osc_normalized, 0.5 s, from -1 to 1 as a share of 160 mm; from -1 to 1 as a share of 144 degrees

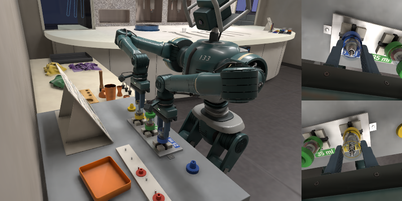R 334 -113 113, 0 0 -100, 2 -100 0, 37. L 333 105 80, 0 0 -100, 1 -100 0, 37. Base. Camera 741 735 548, -44 -80 -41, -88 47 3

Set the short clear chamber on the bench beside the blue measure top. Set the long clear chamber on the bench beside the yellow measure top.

[0.001, -0.006, 0.134, 0.000, 0.000, 0.000, 0.84, 0.000, 0.000, 0.106, 0.000, 0.000, 0.000, 0.85, 0.000, 0.000, 0.000]
